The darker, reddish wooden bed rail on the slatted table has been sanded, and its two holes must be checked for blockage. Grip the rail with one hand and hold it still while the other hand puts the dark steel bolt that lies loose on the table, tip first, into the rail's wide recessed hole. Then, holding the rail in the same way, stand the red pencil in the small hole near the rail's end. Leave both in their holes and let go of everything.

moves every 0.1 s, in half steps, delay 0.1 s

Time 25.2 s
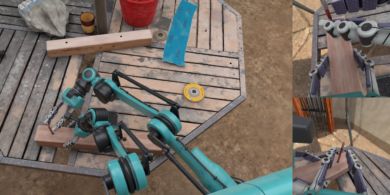C558 R416785394439534428423498564034e529735368 L430805390443582504507500600074e497693312

L501498498500502500529
R502488501
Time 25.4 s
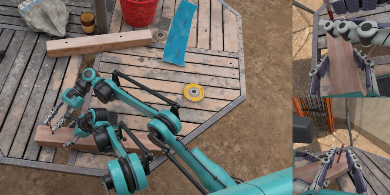C558 R416785394439534428423498564034e529735368 L430805390443582504507500600074e497693312

R504478502
R507458504
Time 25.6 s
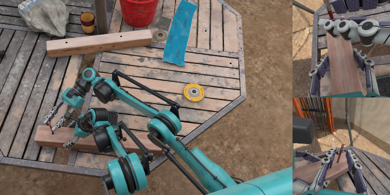C558 R416784394439534428423498564034e529735368 L430806390443582504507500600079e497693312

R511440506
R513420509
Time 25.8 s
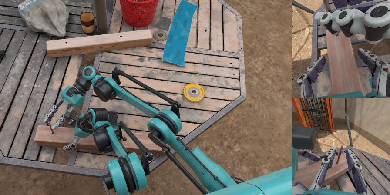C558 R417781395439534428423498564034e529734368 L430806390443582504508500600104e497693312

R514404512 L501494498
R515392515 L503478499
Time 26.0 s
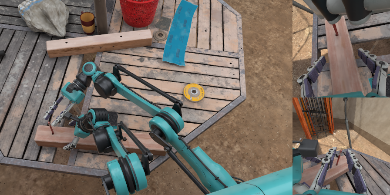C558 R418774396439534428423498564034e530730368 L430806390443582504508500600104e497692311

R515388515 L503458499
R514392512 L507424499
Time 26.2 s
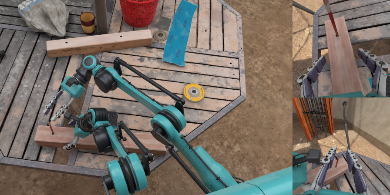C558 R419765398439534428423498564034e532727368 L430804390443582504508500600104e497692311

R513404509 L510396499
R511424509 L513376498
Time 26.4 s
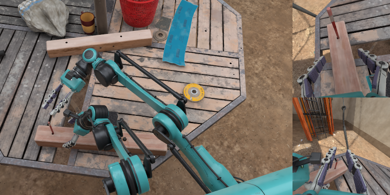C558 R420754399440535428423498564034e533723368 L431795390443582504508500600104e500687306

R509444505 L512372495
R505468503 L509388496
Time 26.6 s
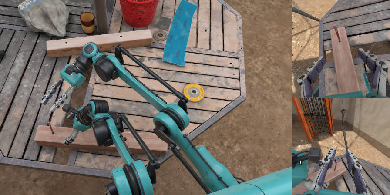C558 R421750400440535428423498564034e533723368 L432787390443582504508500600104e501685304

R503484499 L506412497
L504446497
